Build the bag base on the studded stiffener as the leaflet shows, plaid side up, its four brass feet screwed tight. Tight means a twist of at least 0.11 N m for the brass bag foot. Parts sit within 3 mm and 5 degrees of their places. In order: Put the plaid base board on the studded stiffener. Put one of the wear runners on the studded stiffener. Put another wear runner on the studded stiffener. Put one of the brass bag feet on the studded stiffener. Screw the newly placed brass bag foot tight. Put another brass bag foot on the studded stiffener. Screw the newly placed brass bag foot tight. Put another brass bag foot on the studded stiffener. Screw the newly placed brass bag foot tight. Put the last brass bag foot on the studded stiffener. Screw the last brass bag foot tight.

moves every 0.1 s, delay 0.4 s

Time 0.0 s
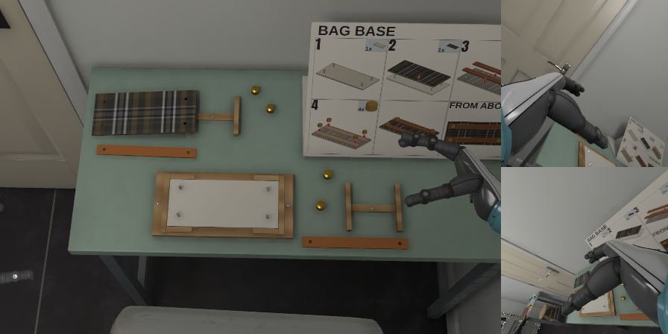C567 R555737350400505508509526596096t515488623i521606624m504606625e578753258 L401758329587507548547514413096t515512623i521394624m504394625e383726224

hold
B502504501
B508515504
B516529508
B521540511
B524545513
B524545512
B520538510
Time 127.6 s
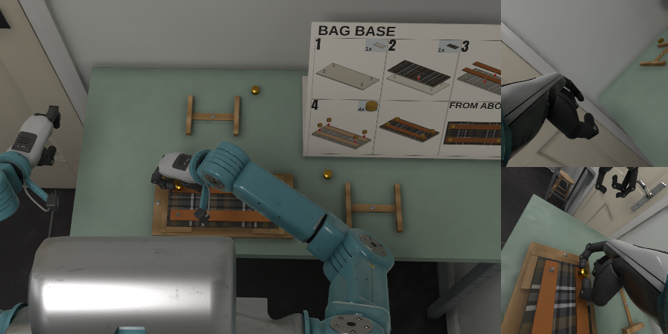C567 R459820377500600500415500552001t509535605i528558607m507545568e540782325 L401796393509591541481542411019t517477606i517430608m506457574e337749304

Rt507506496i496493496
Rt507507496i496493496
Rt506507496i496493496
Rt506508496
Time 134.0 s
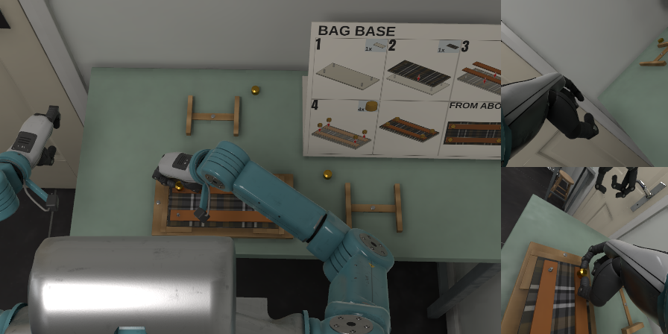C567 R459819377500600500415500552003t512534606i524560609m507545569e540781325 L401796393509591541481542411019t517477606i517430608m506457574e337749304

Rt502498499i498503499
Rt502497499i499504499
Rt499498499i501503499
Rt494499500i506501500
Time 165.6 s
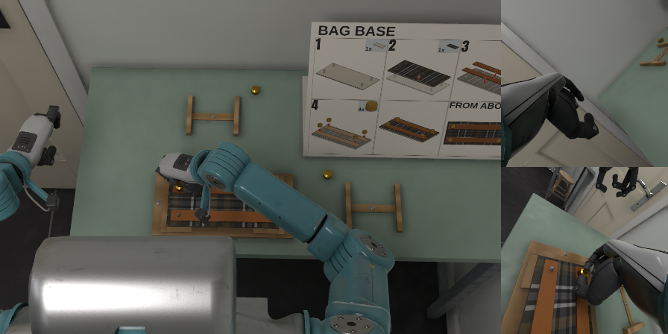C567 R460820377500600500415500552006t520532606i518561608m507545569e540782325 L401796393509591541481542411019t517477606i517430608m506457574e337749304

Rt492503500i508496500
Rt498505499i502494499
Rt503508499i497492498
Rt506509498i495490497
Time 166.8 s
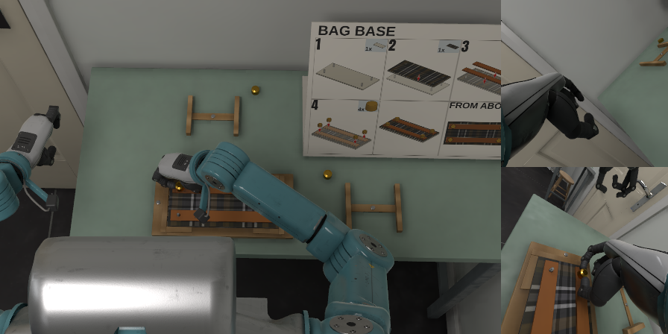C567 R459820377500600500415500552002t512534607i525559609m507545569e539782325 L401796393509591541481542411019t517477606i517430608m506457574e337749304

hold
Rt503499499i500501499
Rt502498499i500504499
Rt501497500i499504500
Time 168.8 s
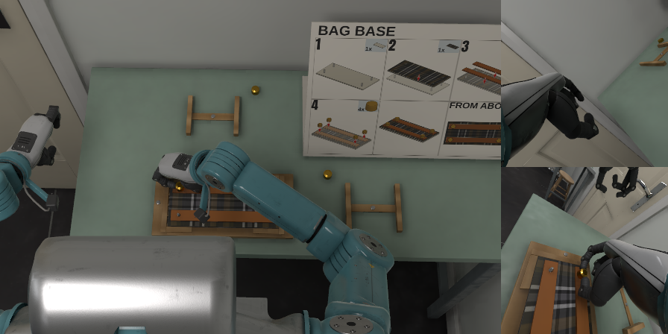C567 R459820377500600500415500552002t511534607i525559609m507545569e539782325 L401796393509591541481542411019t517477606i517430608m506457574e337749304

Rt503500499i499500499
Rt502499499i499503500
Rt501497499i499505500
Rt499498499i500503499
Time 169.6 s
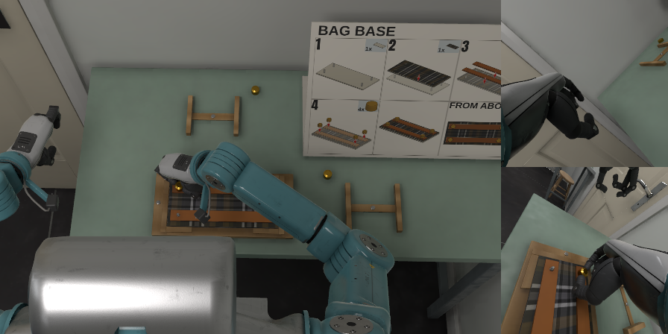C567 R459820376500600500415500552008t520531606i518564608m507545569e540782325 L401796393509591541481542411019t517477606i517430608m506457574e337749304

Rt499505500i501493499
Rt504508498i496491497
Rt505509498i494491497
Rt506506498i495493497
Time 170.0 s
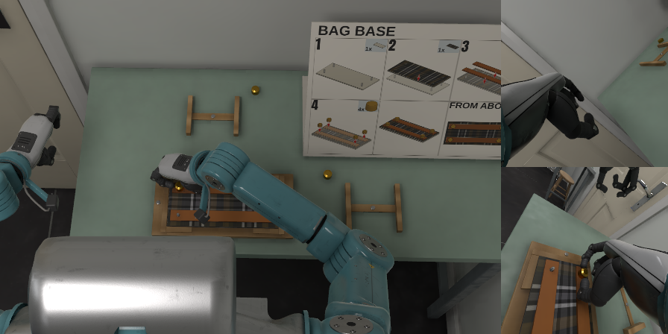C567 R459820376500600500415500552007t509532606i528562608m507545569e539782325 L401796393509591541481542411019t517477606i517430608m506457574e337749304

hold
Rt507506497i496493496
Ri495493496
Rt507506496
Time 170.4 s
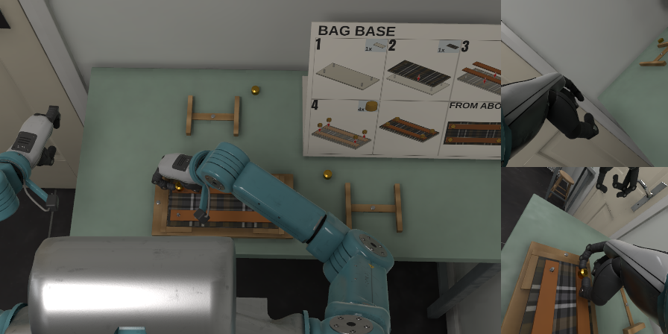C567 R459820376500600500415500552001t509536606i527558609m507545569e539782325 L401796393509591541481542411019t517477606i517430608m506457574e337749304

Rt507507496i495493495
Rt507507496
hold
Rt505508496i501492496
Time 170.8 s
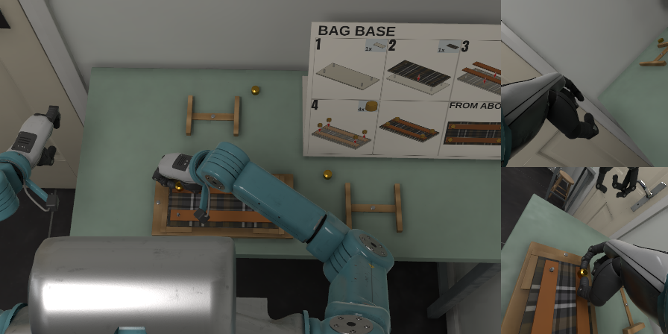C567 R459820377500600500415500552003t513534607i524559609m507545569e539782325 L401796393509591541481542411019t517477606i517430608m506457574e337749304

Rt502499499i500501499
Rt502497499i499504499
Rt501497500
Rt497498500i503503500
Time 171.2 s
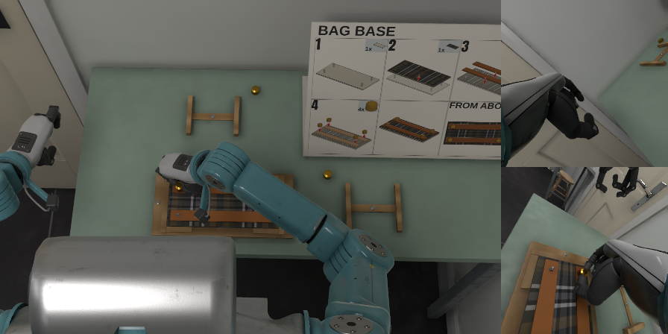C567 R459820377500600500415500552004t519533607i518560609m507545569e540782325 L401796393509591541481542411019t517477606i517430608m506457574e337749304

Rt491500500i507500500
Rt488502500i510497500
Rt490503500i508495500
Rt496504500i503494500
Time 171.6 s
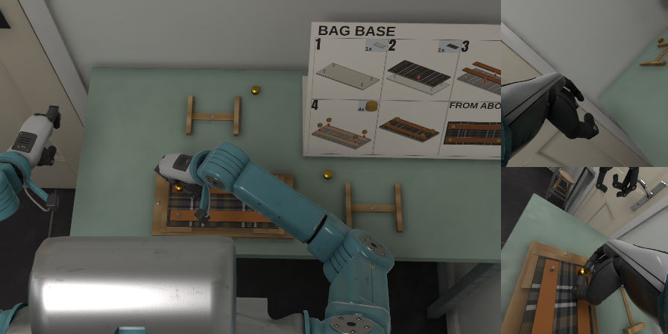C567 R459820376500600500415500552009t520530606i518564608m507545569e540782325 L401796393509591541481542411019t517477606i517430608m506457574e337749304

Rt502507499i498492498
Rt506510498i495491497
Rt506507498
Rt506506498
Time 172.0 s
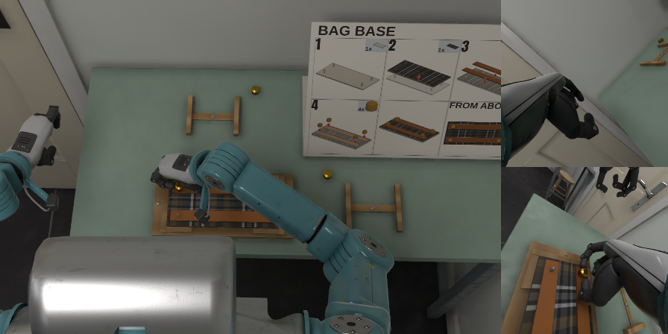C567 R459820376500600500415500552006t508532606i528561608m507545569e540782325 L401796393509591541481542411019t517477606i517430608m506457574e337749304

Rt507506497i496493496
Rt507505497i495494496
Rt508506497i495494496
Rt509506496i495493496
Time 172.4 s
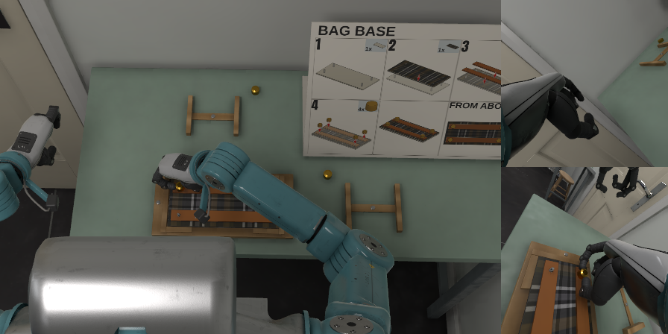C567 R459820377500600500415500552001t509536607i527558609m507545569e540782325 L401796393509591541481542411019t517477606i517430608m506457574e337749304

Ri496493496
Rt507507496
Rt505508496
Rt502499499i499500499
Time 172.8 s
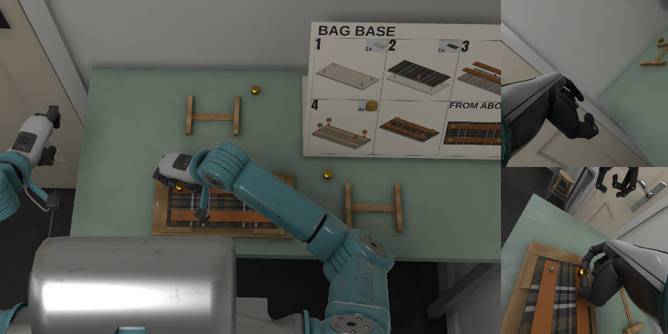C567 R459820377500600500415500552003t513534607i523560609m507545569e540782325 L401796393509591541481542411019t517477606i517430608m506457574e337749304

Rt502498499i499503499
Rt502498499i499505500
Rt499498500i501503500
Rt494499500i506501500
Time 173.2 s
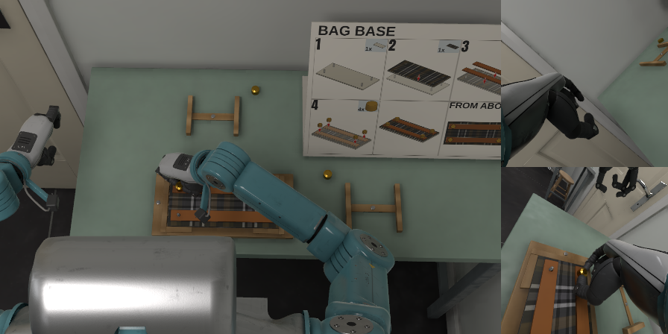C567 R460820377500600500415500552005t519533607i519560609m507545569e540782325 L401796393509591541481542411019t517477606i517430608m506457574e337749304

Rt489501500i509498500
Rt489502500i510496500
Rt493504500i505495500
Rt500506499i500493498
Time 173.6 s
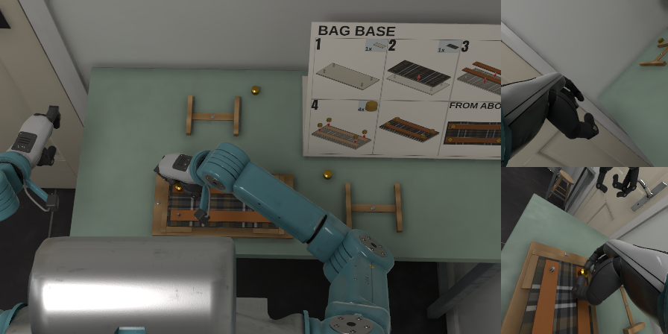C567 R459820376500600500415500552009t519530606i519564608m507545569e540782325 L401796393509591541481542411019t517477606i517430608m506457574e337749304

Rt504509498i495491497
Rt506509497i495491496
Rt506506498i495493497
hold
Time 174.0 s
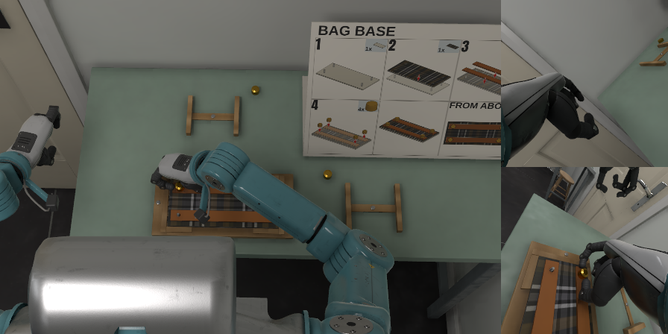C567 R459820376500600500415500552004t508533606i529560608m507545569e539782325 L401796393509591541481542411019t517477606i517430608m506457574e337749304

Rt507505497i495494496
Rt507506497
Rt508506496i496493495
R500501500t507507496i496493495
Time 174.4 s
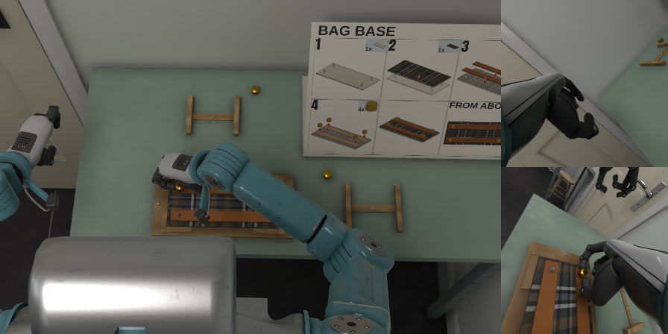C567 R459820377500600500415500552001t510535606i527558609m507545569e539782325 L401796393509591541481542411019t517477606i517430608m506457574e337749304

Rt507507496i496492496
Ri498492496
Rt505508496
Rt502499499i499502499
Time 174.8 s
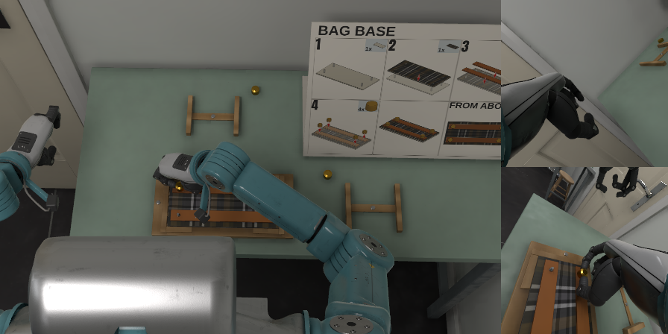C567 R459820377500600500415500552003t514534607i523560609m507545569e540782325 L401796393509591541481542411019t517477606i517430608m506457574e337749304

Rt502497499i499504499
Rt500497500
Rt496498500i504502500
Rt490501500i508499500
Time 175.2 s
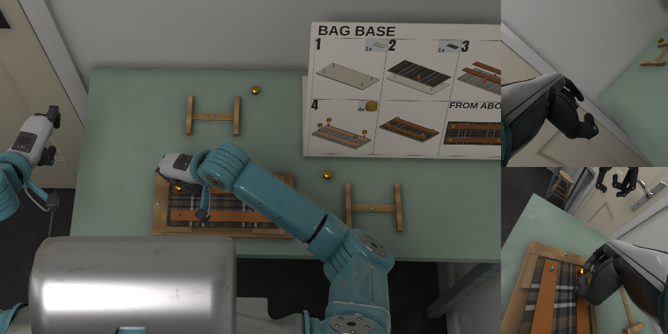C567 R459820377500600500415500552005t519533606i518560609m507545569e540782325 L401796393509591541481542411019t517477606i517430608m506457574e337749304

Rt488502500i510497500
Rt491503500i507496500
Rt498505499i502494499
Rt503508498i497492498
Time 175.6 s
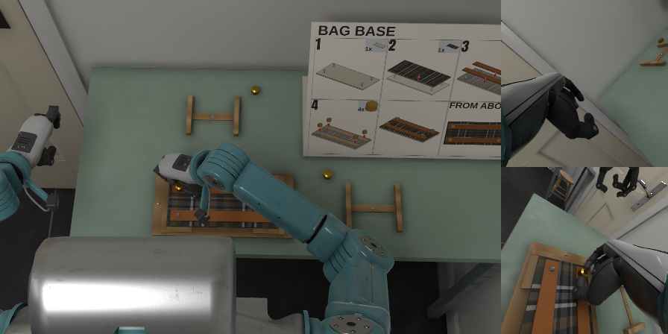C567 R459820376500600500415500552010t517530606i520564608m507545569e540782325 L401796393509591541481542411019t517477606i517430608m506457574e337749304

Rt506509498i495491497
Rt506506499
Rt506505498
Rt507505497i496493496
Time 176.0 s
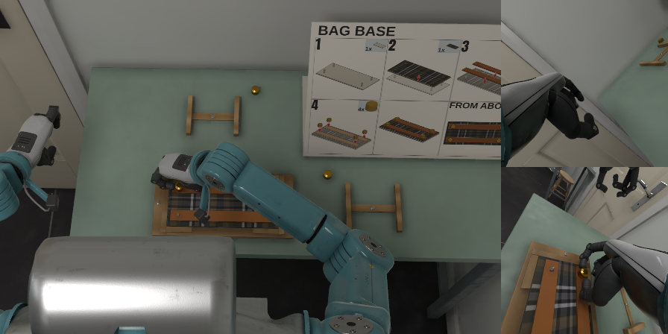C567 R459820377500600500415500552003t508534606i528559608m507545569e539782325 L401796393509591541481542411019t517477606i517430608m506457574e337749304

Rt507505497i495493496
Rt508505497i495493496
Rt508506497i495493496
Rt508507496
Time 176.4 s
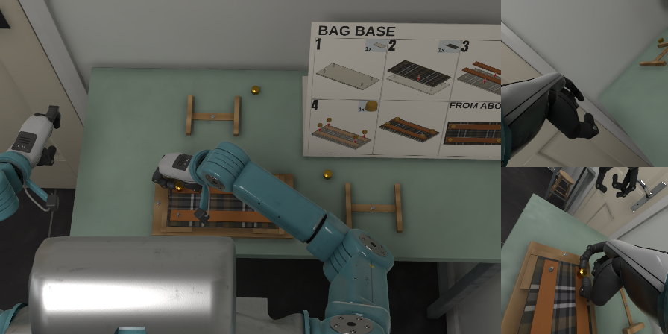C567 R459820377500600500415500552001t510536606i527558609m507545569e539782325 L401796393509591541481542411019t517477606i517430608m506457574e337749304

Rt507507496i498492496
hold
Rt502499499i498500499
Rt502498499i499504499
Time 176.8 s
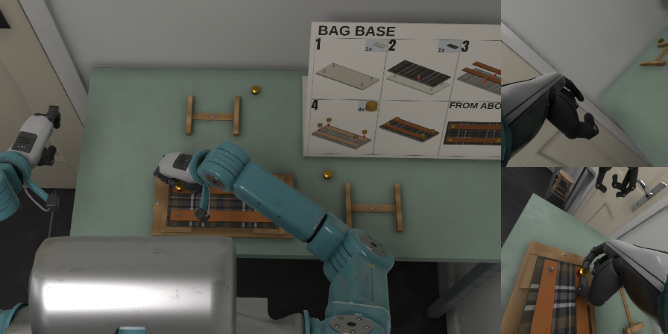C567 R459820377500600500415500552004t515534607i521560609m507545569e540782325 L401796393509591541481542411019t517477606i517430608m506457574e337749304

Rt501497500
Rt498498500i502503500
Rt492499500i506501500
Rt489501500i510498500
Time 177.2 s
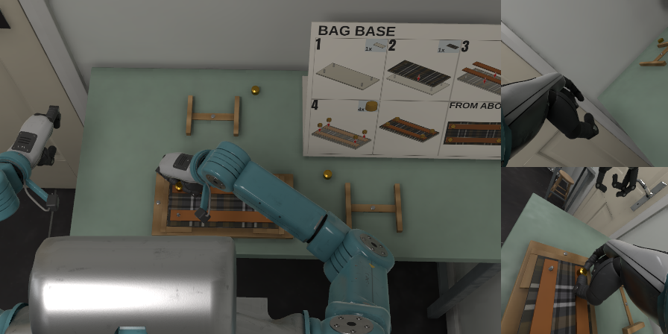C567 R460820377500600500415500552005t519532606i518561608m507545569e540782325 L401796393509591541481542411019t517477606i517430608m506457574e337749304

Rt489502500i509496500
Rt495504500i504495500
Rt501507499i498492498
Rt506510498i495491497
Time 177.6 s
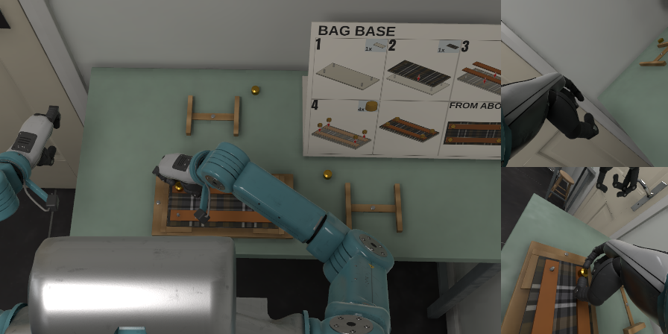C567 R459820377500600500415500552009t515530606i522564608m507545569e539782325 L401796393509591541481542411019t517477606i517430608m506457574e337749304

Rt507507498i495492497
hold
Rt506505497
Rt506506497i496493496
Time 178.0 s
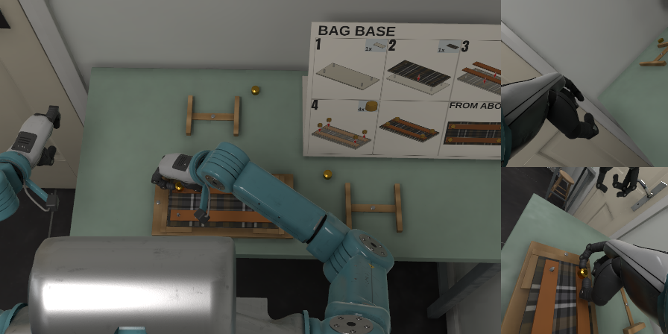C567 R459820377500600500415500552001t509535606i527558608m507545569e539782325 L401796393509591541481542411019t517477606i517430608m506457574e337749304

Rt507506497i496493496
Rt507506497i495493496
Rt507507496
Rt507507496i497492496
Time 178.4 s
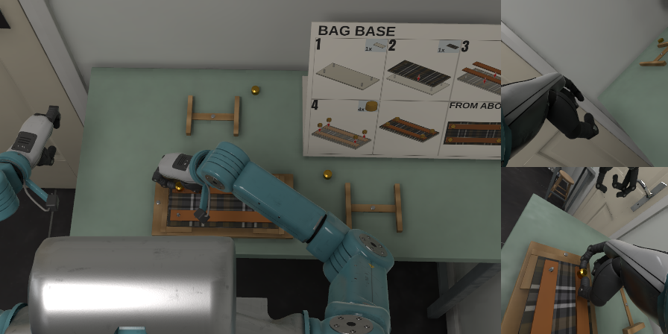C567 R459820377500600500415500552002t511535606i526559609m507545569e539782325 L401796393509591541481542411019t517477606i517430608m506457574e337749304

hold
Rt503499499i498500499
Rt503498499i499502499
Rt502497499i499505499
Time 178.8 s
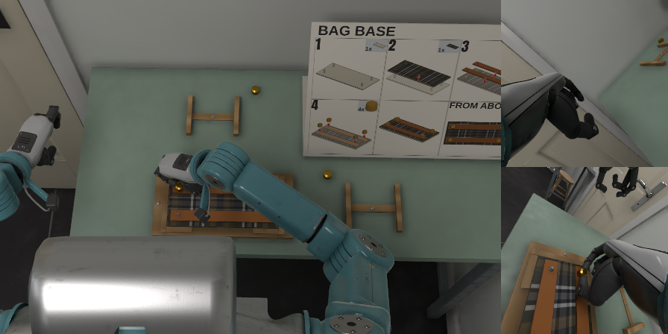C567 R459820377500600500415500552004t516534607i520560609m507545569e540782325 L401796393509591541481542411019t517477606i517430608m506457574e337749304

Rt500498500i500504500
Rt495499500i505502500
Rt490501500i509498500
Rt488502500i510496500
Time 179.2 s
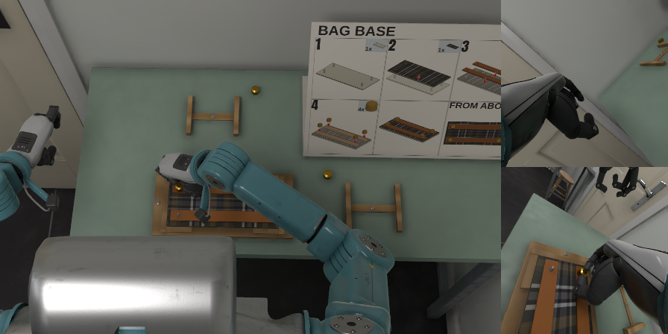C567 R459820377500600500415500552007t520532606i518562608m507545569e540782325 L401796393509591541481542411019t517477606i517430608m506457574e337749304

Rt492503500i506495500
Rt499505500i501494499
Rt504508498i496491497
Rt506510498i495491497
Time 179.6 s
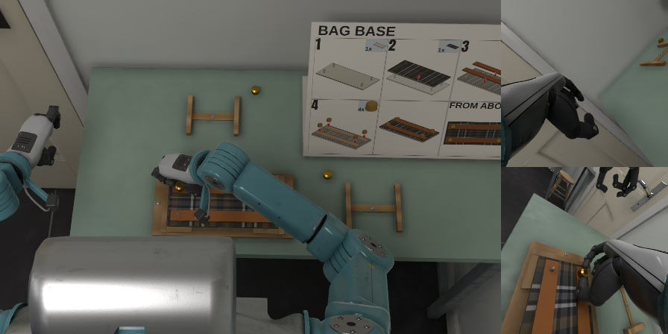C567 R459820377500600500415500552008t513531606i525564608m507545569e540782325 L401796393509591541481542411019t517477606i517430608m506457574e337749304

Rt506506498
hold
Rt507505497i495493496
Rt507505497
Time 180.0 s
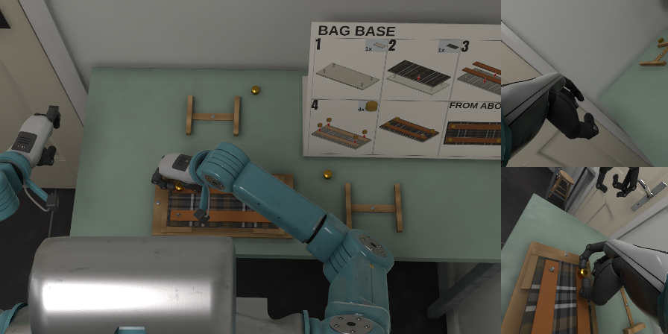C567 R459820377500600500415500552001t509535606i527558608m507545569e539782325 L401796393509591541481542411019t517477606i517430608m506457574e337749304

Rt508506496i495493495
Rt508507496i496493495
Rt508507496i496492495
Rt507507496
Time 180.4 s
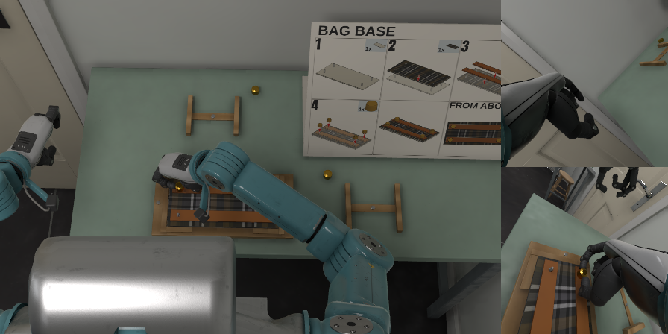C567 R459820377500600500415500552002t511535606i525559609m507545569e539782325 L401796393509591541481542411019t517477606i517430608m506457574e337749304

Ri499492496
Rt503499499i499501499
Rt503497500i499504500
hold
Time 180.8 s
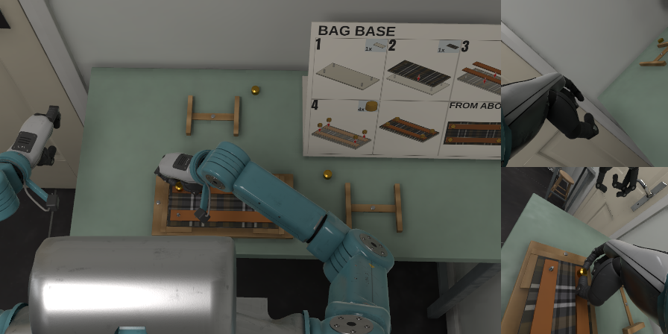C567 R459820377500600500415500552004t516534607i519560609m507545569e540782325 L401796393509591541481542411019t517477606i517430608m506457574e337749304

Rt498498500i503503500
Rt492500500i508500500
Rt488501500i510498500
Rt490503500i508496500
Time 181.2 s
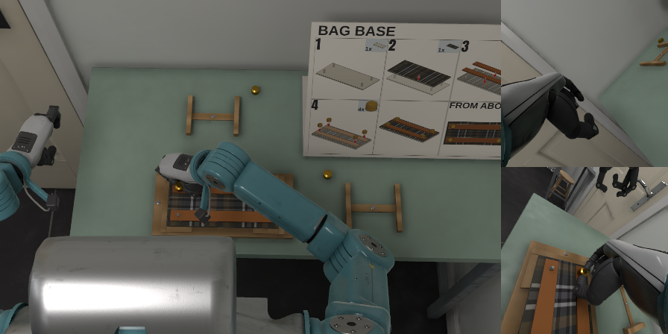C567 R459820377500600500415500552007t519531606i518563608m507545569e540782325 L401796393509591541481542411019t517477606i517430608m506457574e337749304

Rt496504499i503494499
Rt502507499i498492498
Rt506509498i495491497
Rt506507498
